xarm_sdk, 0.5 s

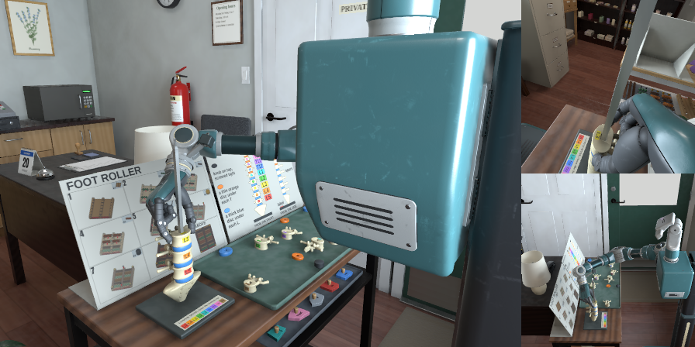R 500 -18 187, -44 2 -90, 3 100 1, 30, tips 15 15 124, 15 74 125, 7 45 63, -10 43 56, -22 42 51. Base. Camera -109 437 522, 62 -74 -27, -77 -64 -1
arm.set_servo_cartesian([499.5, -17.6, 186.9, 179.4, -26.0, 178.3])
arm.set_gripper_position(263)
arm.move_thumb(14.5, 14.8, 124.3)
arm.move_index(14.9, 74.2, 125.1)
arm.move_middle(6.7, 44.8, 62.7)
arm.move_ring(-10.1, 43.5, 55.7)
arm.move_little(-21.9, 41.9, 50.6)
base.move(0.0, 0.0, 0.0)

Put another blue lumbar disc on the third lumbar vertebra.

arm.set_servo_cartesian([563.0, -33.0, 226.4, 179.2, -26.1, 175.3])
arm.set_gripper_position(331)
arm.move_thumb(14.5, 10.8, 124.3)
arm.move_index(14.9, 82.2, 125.1)
arm.move_middle(6.8, 44.4, 70.9)
arm.move_ring(-10.0, 40.8, 63.8)
arm.move_little(-21.2, 38.1, 56.3)
